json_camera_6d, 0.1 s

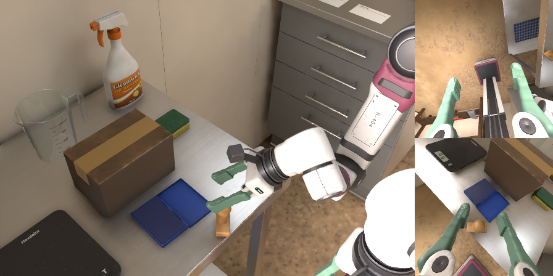R 22 104 852, -72 41 56, 15 -70 70, 56. L 192 217 557, 0 71 71, -73 -48 48, 100. Camera 793, 0 -71 -71
{"right": {"position": [0.022, 0.104, 0.852], "rotation": [-0.678, -0.588, -0.441, 0.152, -0.699, 0.699], "gripper": 0.056}, "left": {"position": [0.192, 0.217, 0.557], "rotation": [-0.679, 0.521, -0.517, -0.734, -0.479, 0.481], "gripper": 0.100}}

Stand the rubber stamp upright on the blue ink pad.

{"right": {"position": [0.025, 0.116, 0.863], "rotation": [-0.679, -0.588, -0.441, 0.152, -0.699, 0.699], "gripper": 0.056}, "left": {"position": [0.193, 0.218, 0.556], "rotation": [-0.679, 0.521, -0.517, -0.734, -0.480, 0.481], "gripper": 0.100}}
